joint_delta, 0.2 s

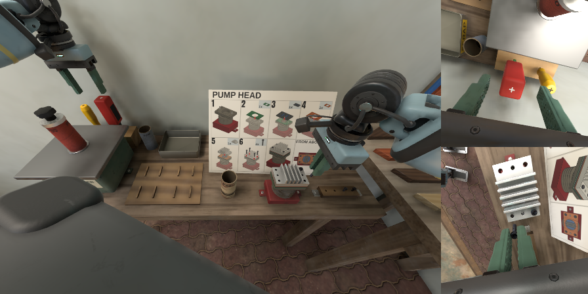R joints 116 27 -81 96 -91 98 -45, 515 -101 955, 1 0 -100, 92 40 1, 10. L joints 145 76 -101 73 -88 106 -158, 461 615 1051, 1 0 -100, -43 90 0, 68. Torso joints 394. Base. Head 24 47. Camera 191 33 1297, 62 28 -73, 41 -91 0

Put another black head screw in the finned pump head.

R496493499507499497514490
